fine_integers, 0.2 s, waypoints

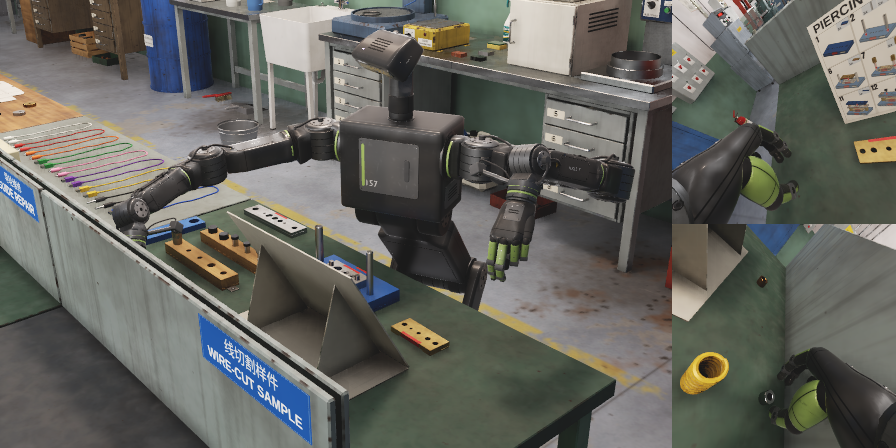R 671 -350 55, 17 -6 -98, 67 74 7, 38, tips 15 21 125, 23 73 126, 6 73 126, -10 40 66, -21 39 60. L 436 396 209, 0 0 -100, -100 -1 0, 33, tips 15 -23 124, 23 -70 126, 6 -70 125, -10 -40 66, -21 -39 59. Base. Camera 1825 773 939, -81 -43 -41, -46 89 -3
67060,-34965,5476,10780,27560,70,3778,1473,2052,12460,2336,7317,12589,615,7343,12557,-970,4003,6593,-2136,3867,5965,43632,39601,20900,22241,-22127,-44,3271,1466,-2268,12398,2341,-7045,12557,595,-7033,12519,-983,-3978,6606,-2138,-3865,5944,0,0,0

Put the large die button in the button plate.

67296,-35281,5237,10791,27509,39,3803,1485,2032,12461,2333,7324,12587,611,7291,12554,-974,3995,6608,-2095,3871,5938,43611,39605,20912,22240,-22129,-33,3262,1453,-2278,12397,2338,-7009,12515,592,-7018,12482,-985,-3981,6622,-2100,-3890,5876,-2,5,1
